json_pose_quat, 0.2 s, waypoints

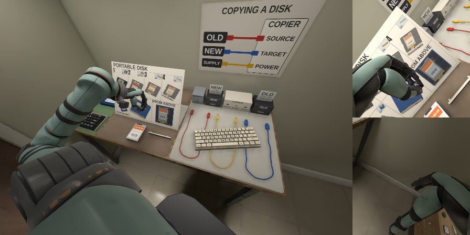R 299 -479 172, 0 0 -100, 100 0 0, 81, tips 13 -10 103, 18 89 104, 3 90 105. L 309 434 187, 1 -1 -100, -98 -17 -1, 11, tips 13 -26 105, 20 -51 105, 5 -50 105. Base. Head 39 43. Camera 127 52 550, 46 46 -76, 63 -77 -9
{"right": {"position": [0.299, -0.479, 0.172], "rotation": [0.001, -0.707, -0.707, -0.001], "gripper": 0.081, "thumb": [0.013, -0.010, 0.103], "index": [0.018, 0.089, 0.104], "middle": [0.003, 0.090, 0.105]}, "left": {"position": [0.309, 0.434, 0.187], "rotation": [0.001, -0.766, 0.643, -0.006], "gripper": 0.011, "thumb": [0.013, -0.026, 0.105], "index": [0.020, -0.051, 0.105], "middle": [0.005, -0.050, 0.105]}, "base": [0.000, 0.000, 0.000], "head": [0.687, 0.754]}

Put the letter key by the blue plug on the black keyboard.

{"left": {"position": [0.271, 0.472, 0.200], "rotation": [0.002, -0.784, 0.621, -0.002], "gripper": 0.000, "thumb": [0.013, -0.033, 0.103], "index": [0.019, -0.048, 0.105], "middle": [0.005, -0.046, 0.104]}}
